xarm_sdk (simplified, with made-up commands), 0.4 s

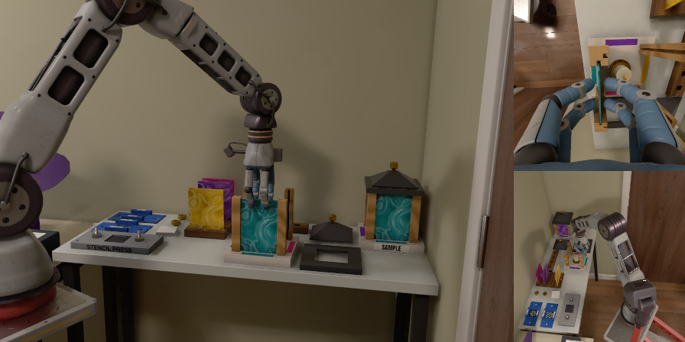R 798 -206 155, 1 -1 -100, 92 39 1, 13, tips 18 -14 146, 18 15 146, -18 14 146, -18 -13 146. Base. Camera -138 -849 470, 80 56 -20, 57 -82 1
arm.set_servo_cartesian([798.1, -206.0, 155.2, 179.7, 0.5, 112.8])
arm.set_gripper_position(86)
arm.move_thumb(18.0, -14.2, 146.0)
arm.move_index(18.4, 14.5, 146.3)
arm.move_middle(-18.4, 14.0, 146.3)
arm.move_ring(-18.4, -13.4, 146.5)
base.move(0.0, 0.0, 0.0)

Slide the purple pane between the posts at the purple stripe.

arm.set_servo_cartesian([798.3, -205.0, 179.6, 179.7, 0.5, 112.8])
arm.set_gripper_position(88)
arm.move_thumb(18.0, -15.4, 145.9)
arm.move_index(18.4, 14.3, 146.3)
arm.move_middle(-18.4, 14.3, 146.4)
arm.move_ring(-18.4, -15.2, 146.5)
